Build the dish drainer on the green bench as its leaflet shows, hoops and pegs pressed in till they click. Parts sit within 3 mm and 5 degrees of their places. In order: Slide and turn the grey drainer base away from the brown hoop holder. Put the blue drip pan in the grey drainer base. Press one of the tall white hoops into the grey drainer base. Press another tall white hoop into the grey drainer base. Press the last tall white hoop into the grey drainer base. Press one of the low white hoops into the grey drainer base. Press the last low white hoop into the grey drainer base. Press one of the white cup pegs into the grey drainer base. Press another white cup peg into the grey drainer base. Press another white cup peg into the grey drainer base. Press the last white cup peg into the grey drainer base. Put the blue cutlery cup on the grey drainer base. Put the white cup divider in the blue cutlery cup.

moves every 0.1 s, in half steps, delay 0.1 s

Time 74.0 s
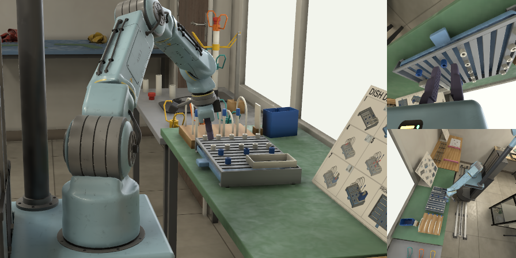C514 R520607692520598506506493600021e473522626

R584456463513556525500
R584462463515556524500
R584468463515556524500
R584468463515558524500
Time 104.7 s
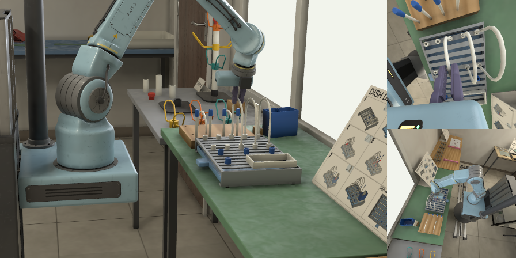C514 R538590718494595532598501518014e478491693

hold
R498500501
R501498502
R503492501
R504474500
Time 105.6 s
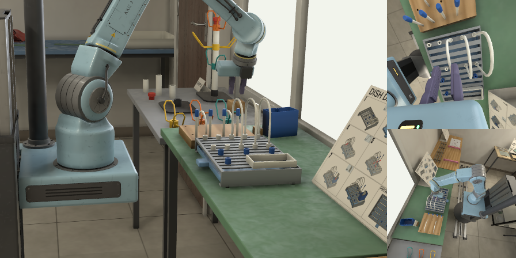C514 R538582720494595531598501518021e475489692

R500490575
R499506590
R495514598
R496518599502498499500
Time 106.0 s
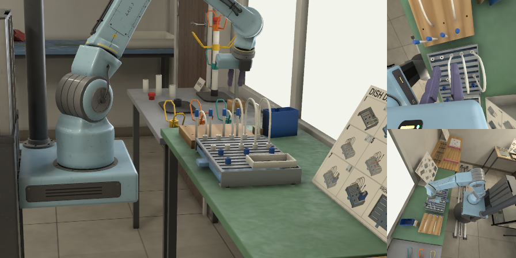C514 R538580737493594532598501519021e474492698

R496520599
R498524599
R496528599502498499500
R496536593504498499500
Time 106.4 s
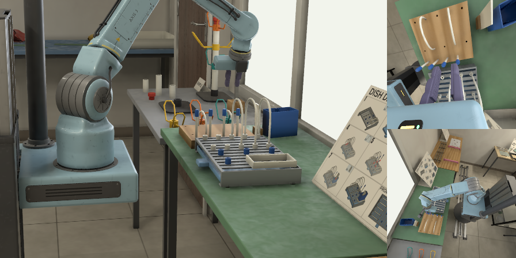C514 R538584756493594533598501520021e475500709

R496546587
R498558571
R500566551
R500558528503500501500
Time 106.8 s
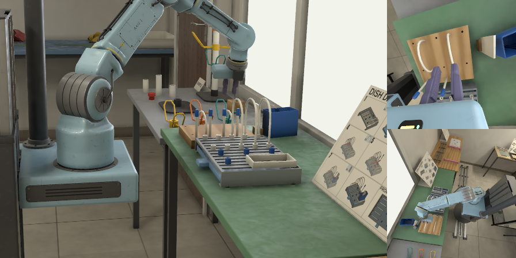C514 R538594775493594534598500521021e478511720

R500544513
R501522502
R500508500
hold
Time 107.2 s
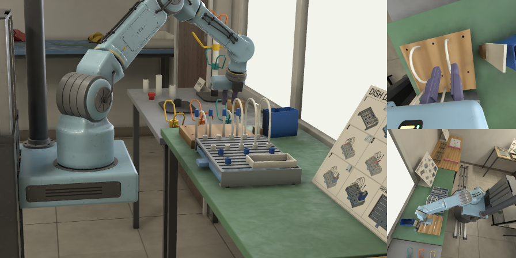C514 R538603779492594534598500521021e480517724

hold
R497518499
R495534498e500514511
R495540498
R493534498
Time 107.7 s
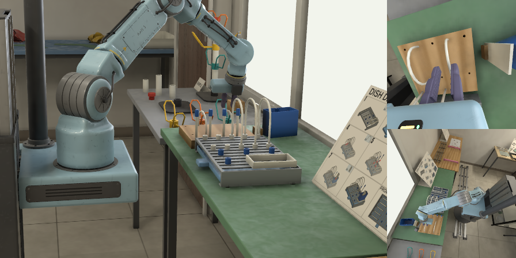C514 R537606779492593535598500521021e481518725

R497520497
hold
R500500500
R500500500500500500479
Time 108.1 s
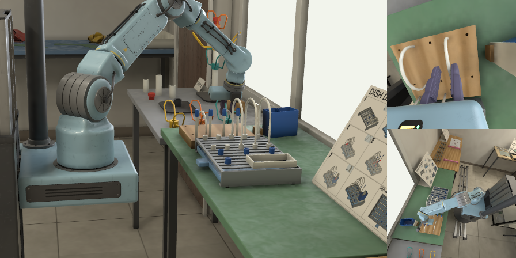C514 R536612779492594535598500521021e481520726

hold
hold
hold
hold
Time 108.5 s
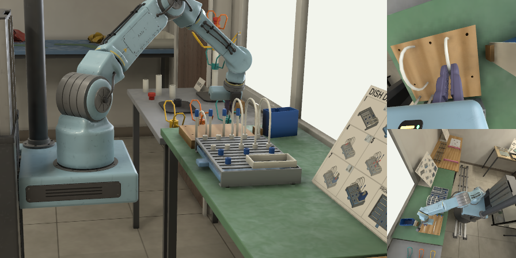C514 R536612779492593535598500521006e481520726

hold
R500498500
R500486500
R500472500
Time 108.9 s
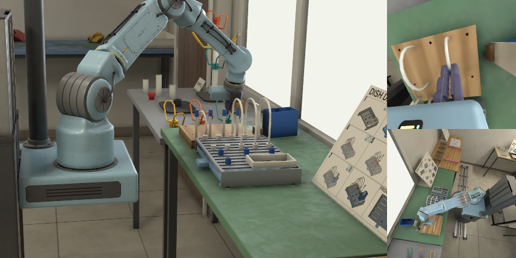C514 R536612779492594535598500521005e481520726

R501458502
R501454502
R500460500
R500470500
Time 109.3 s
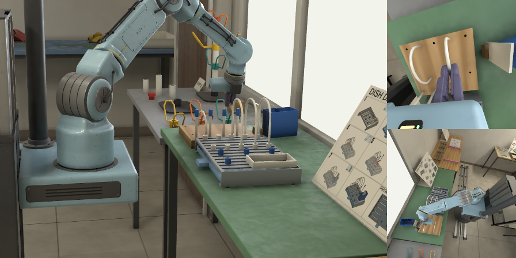C514 R536604779492593535598500521005e479517724

R500486500
R500496500
hold
hold
R500478500
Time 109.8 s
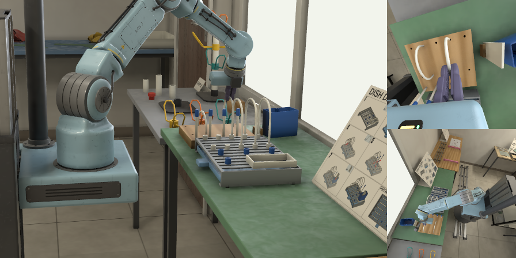C514 R536600779492593535598500521005e478515723

R499454496
R493430486
R487420475
R480426458
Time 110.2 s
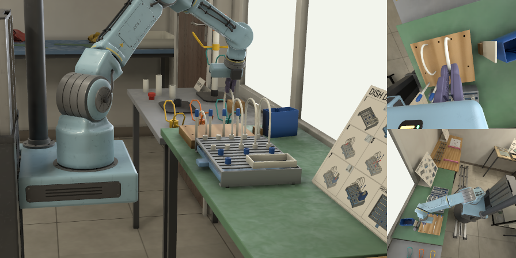C514 R536593778493593535598500521005e476510721

R475444443
R470464430
R465478417497500499500
R466488406497502499500
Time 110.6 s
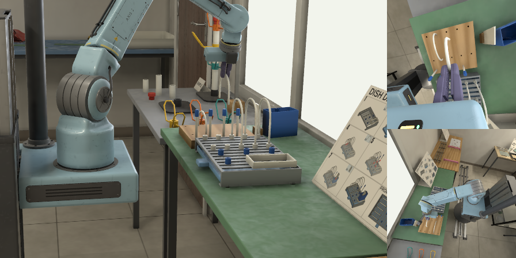C514 R530578766493593535598500521005e469498711

R474492399
R487494394
R497494394
R509498397
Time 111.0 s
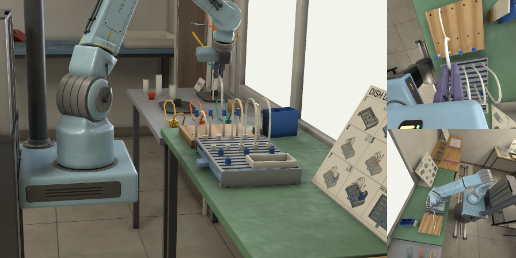C514 R524576744494594535598499520005e464487697

R516506405498502501500
R518524421e515496482
R514542435e522506496
R511564453e535516508
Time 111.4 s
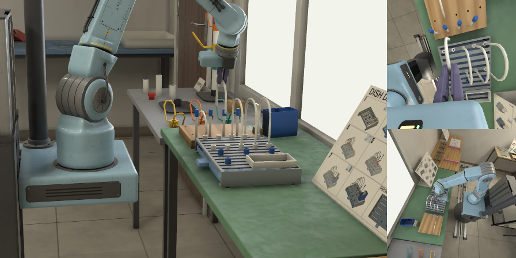C514 R526578724494594534598500519005e465484688

R506576470e542522516
R503568484500502500500e537522519
R501548491e526520514
R499524498
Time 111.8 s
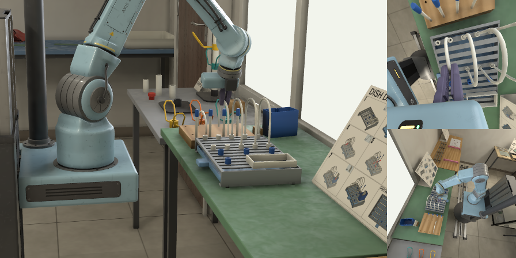C514 R528593717493594534598500518005e473488691

R500508500
hold
hold
R500508500
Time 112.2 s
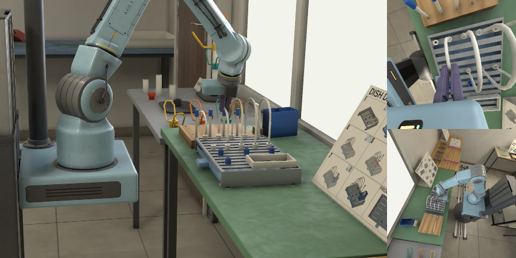C514 R528596716494594534598500518005e475489692

R500516500502498499500
R500520500
R499520498
R499522498
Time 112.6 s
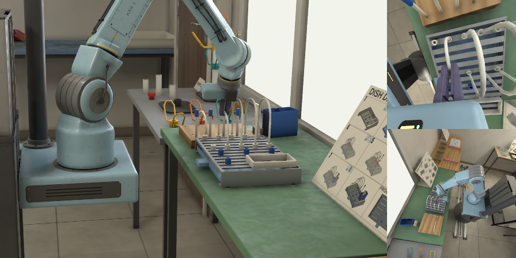C514 R528598716494594535598500519005e476490693

R500522500
hold
R498512501
hold
hold
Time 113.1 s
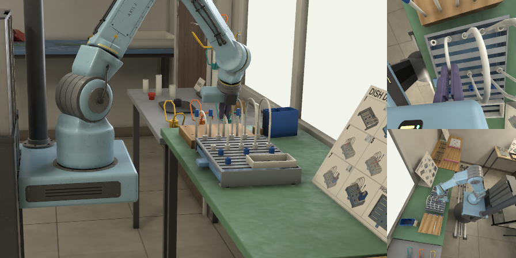C514 R528601716494593535598499519005e478492693

R498508501
R500504500
R500502500
R500500500
hold
hold
R500502500
R500504500500500500515
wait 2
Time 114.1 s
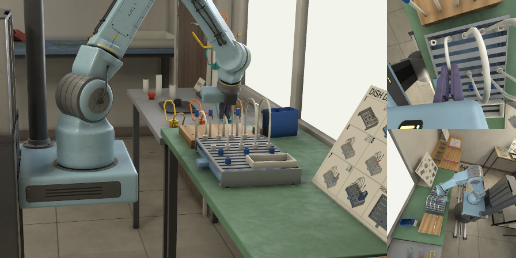C514 R528601716494593535598499519005e478492693

R498502501
hold
R501498502
R503492501
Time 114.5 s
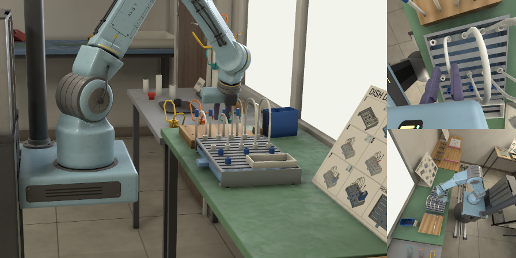C514 R528601716494593535598499519021e478492693

R504474500
R501456504
R496452518
R492458535498500501500
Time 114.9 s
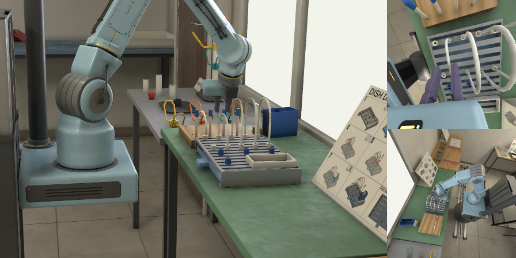C514 R528595717494593535598499519021e475490692

R487472562
R480486584
R476502598
R474510603500498500500
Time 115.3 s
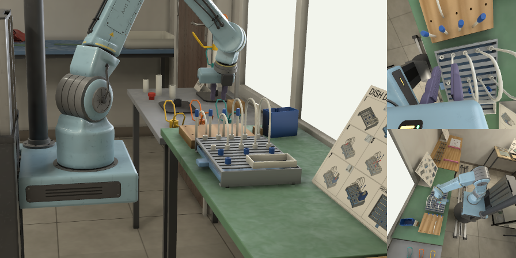C514 R525590732493594534598500519021e470489695

R475514605
R475514605497498499500
R475514605
R476518603e482538562
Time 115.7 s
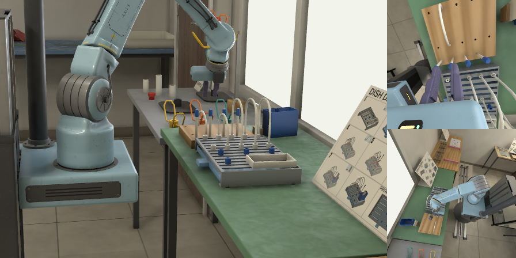C514 R520592755493594533598500520021e466494707

R479528587
R483540570500498500500
R491544544
R495540521
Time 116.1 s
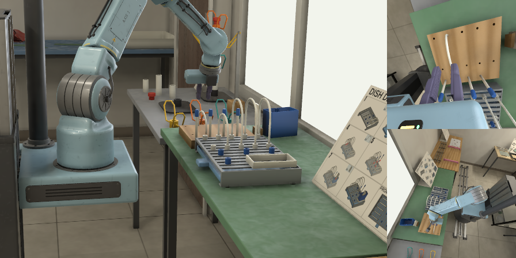C514 R516599773493594532598500521021e464502719

R500524504
hold
hold
hold
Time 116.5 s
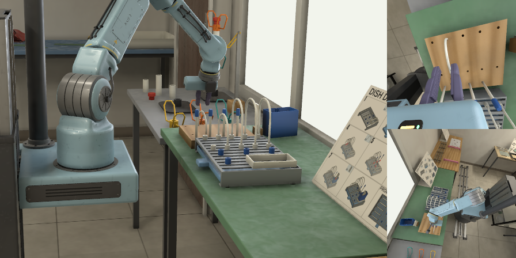C514 R516604774493594532598500521021e465506722

hold
R497518499
R494534500
R494540500
R493534498
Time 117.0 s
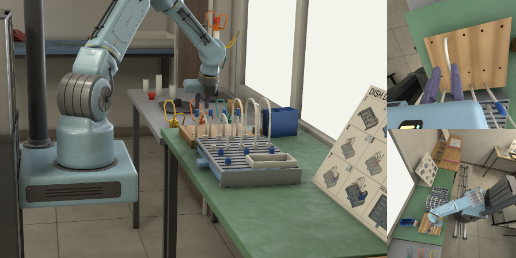C514 R515607774493594532598500521021e466507723

R495520498
hold
hold
R500500500500500500479
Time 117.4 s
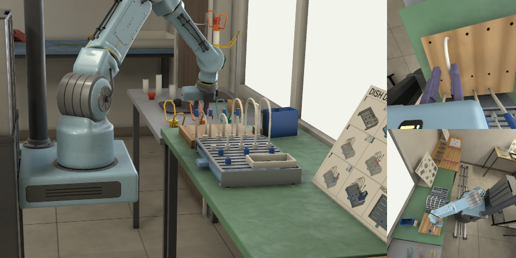C514 R514612774493594533598500521021e467509724

hold
hold
hold
hold
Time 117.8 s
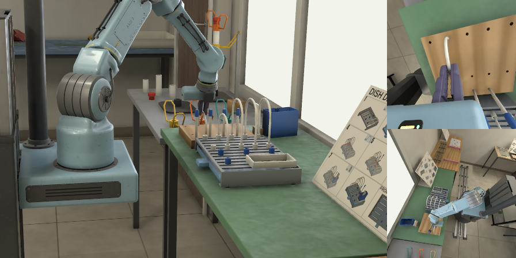C514 R514612774493594533598500521005e467509724

hold
R502498499
R502486499
R500472500
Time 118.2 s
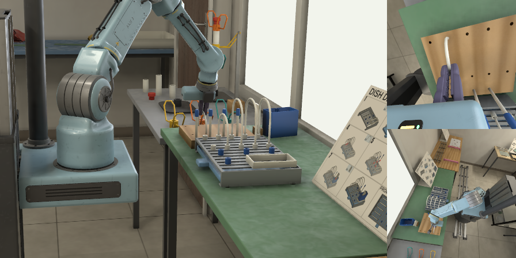C514 R514612774493594533598500521005e467509724

R498458501
R500454500
R500460500
R501472502
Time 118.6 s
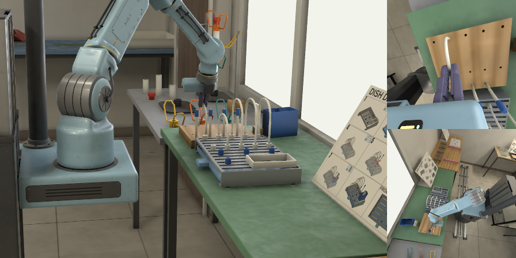C514 R514604774493594533598500521005e465505722

R501484502
hold
hold
hold
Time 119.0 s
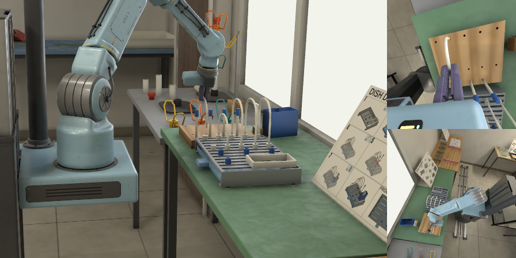C514 R514600774493594533598500521005e464503721

R499480498
R500454496
R500430489
R501422478
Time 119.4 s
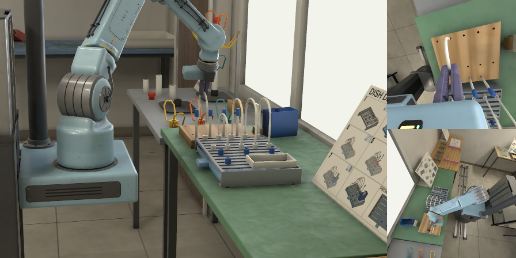C514 R514593773493594533598500521005e462501719

R503426461
R505440443500502500500
R507460427
R508472412
